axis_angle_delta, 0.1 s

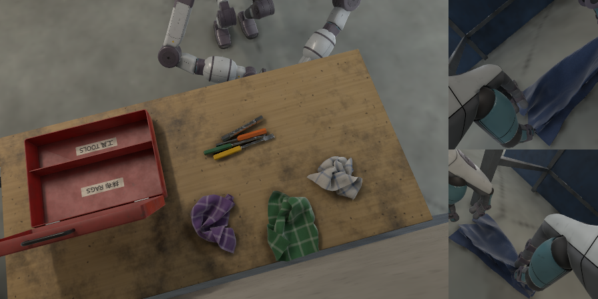R 701 -46 167, 4 -1 -100, 96 27 4, 0, tips 21 42 153, 30 59 154, 6 57 153. L 737 152 100, 5 -1 -100, -97 23 -5, 34, tips 22 -31 153, 30 -85 155, 6 -86 154. Base. Camera 1444 -446 2020, -29 5 -96, 30 95 -4

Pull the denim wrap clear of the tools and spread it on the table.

right position: 0.0 0.0 0.0; rotation: 0.74 -0.15 0.65 0.2; thumb: 0.4 3.1 -1.2; index: -0.2 -2.0 -0.9; middle: 0.1 -0.7 -0.4
left position: 2.3 -0.3 -1.6; rotation: -0.01 0.25 -0.97 4.3; gripper: 3.6; thumb: 0.0 0.1 0.0; index: 0.0 -0.1 0.0; middle: 0.0 0.0 0.0
